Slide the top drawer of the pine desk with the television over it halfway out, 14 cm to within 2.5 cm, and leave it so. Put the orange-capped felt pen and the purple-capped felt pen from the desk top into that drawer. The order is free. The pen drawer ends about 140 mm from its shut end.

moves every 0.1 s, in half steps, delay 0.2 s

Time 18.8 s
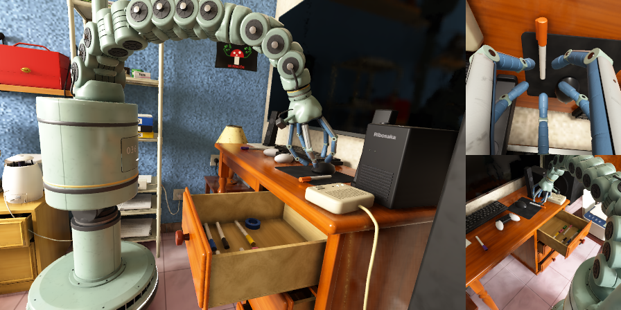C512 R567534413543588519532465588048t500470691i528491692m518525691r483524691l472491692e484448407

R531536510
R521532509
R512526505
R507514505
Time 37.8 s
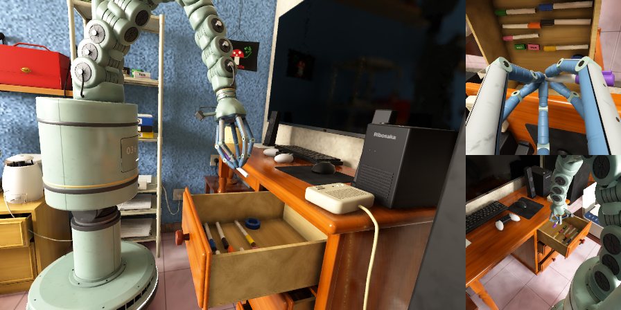C512 R508544406524593472568504573005t500494688i514496691m509513691r497504687l492497688e465422436

R515584466500522500500
R513586483499514498500t500504498i489504495m493490495r503495497l506502497
R510588497499506498500t500510496i482506492m488484492r508489494l513504494
R507588508499502498500i482506492l513504494
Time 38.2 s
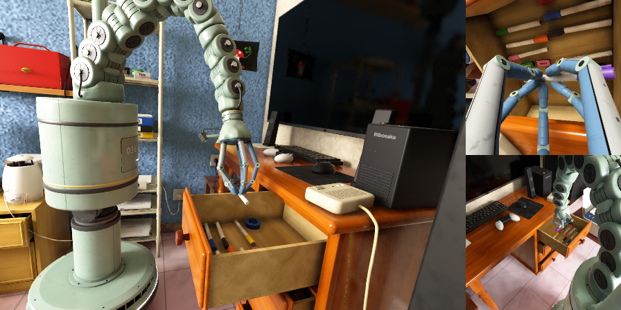C512 R510560395517593469580505559013t500488690i515495691m510514691r495507689l489496689e475437428

R502588512t500503499i487504495m492489495r503495498l506502498
R502584515t500495502i496501499m498497499r498503502l496499502
R498578513
R501564511
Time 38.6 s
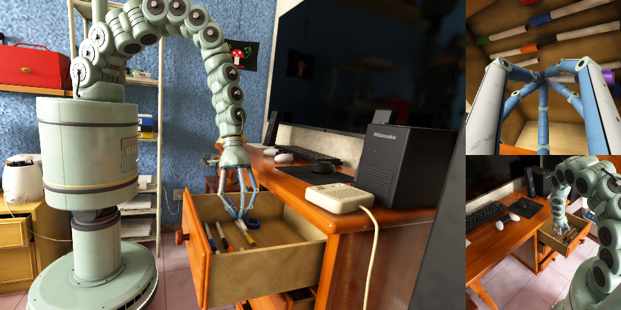C512 R511578396516593468582505557007t500493688i514496691m510513691r497504688l492497688e481454431

R502548508t500503499i489504496m493490496r503495498l506502498
R500534504t500509496i482506492m488484492r508489494l514504494
R498522501t500509496i482506492
R500512500
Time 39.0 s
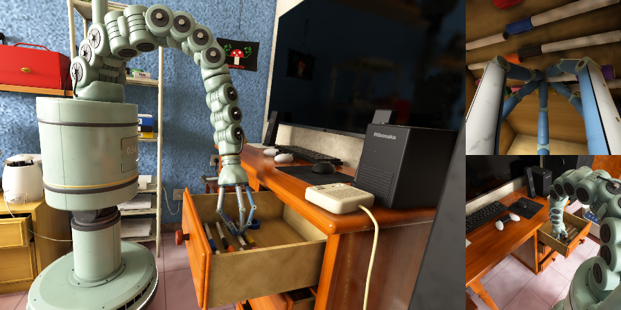C512 R511591398517593468582505558009t500491689i514496691m510514691r496505688l491497689e482468432

Rt500497501i493502497m496494497r500500501l499500500
R499502498t500494502i496501498m498497498r498503502l496499501
Rt500495502
Rt500500501i492502497m495493497r500499499l502501499
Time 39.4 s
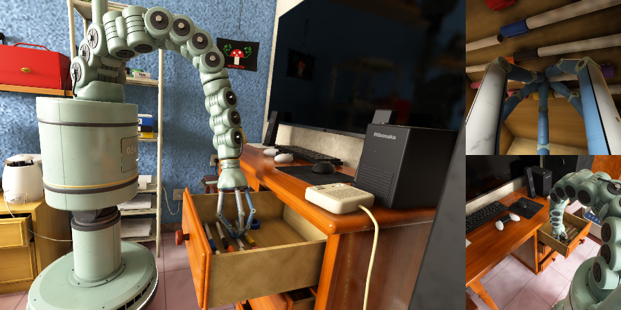C512 R511593398517593468581505558008t500492688i514495691m510514691r496505688l491497689e481471431

Rt500507497i485505494m490487494r505493496l510503496
Rt500509497i482506493m489484493r507490495l513504495
Rt500500499i490503495m493491495r502497498l504501498
R500498500t500486502i504499499m502503499r493510502l489497502
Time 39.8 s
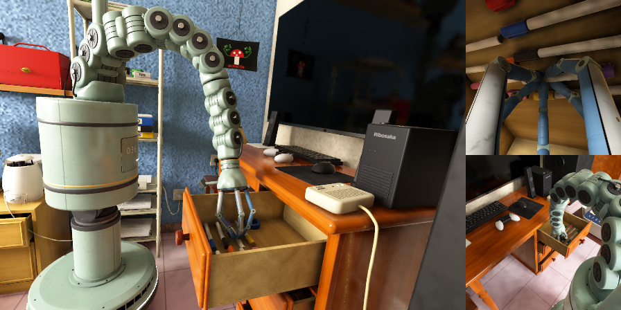C512 R511593397517593468581505558008t500492688i514495691m510513691r496506688l492497688e481471431

Rt500478503i514496501m508510501r487518503l480493503
Rt500481502i515495501m508511501r487517503l481494503
Rt500491501i512496501m506509501
Ri505498501m502503501r497504501
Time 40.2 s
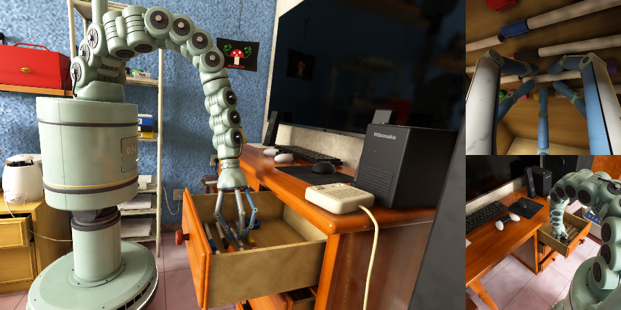C512 R511593398517593468581505558041t500472691i525492691m516522691r485521691l475492691e481470431

Ri504499501
Rm500499500
R500500500i504499502
R500498500
R500494500i505498502
R500490500
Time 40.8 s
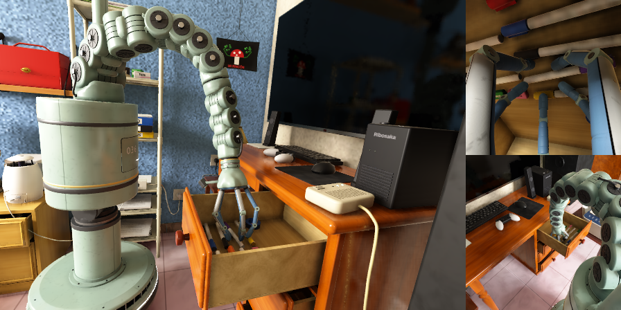C512 R511593398517593468581505558048t500470691i527491691m518524692r482525692l471491691e481470431

R501478497i502499500
R501462495i498501499
R499436491i497501499
R500414488
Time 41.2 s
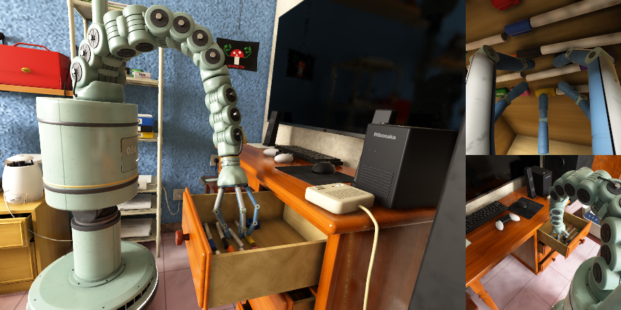C512 R511590397518593468581505558048t500470691i532490693m518524691r482525692l471491691e481468432

R500402488
R499402487500500500500
R486412476501498497500
R478424457500498493500
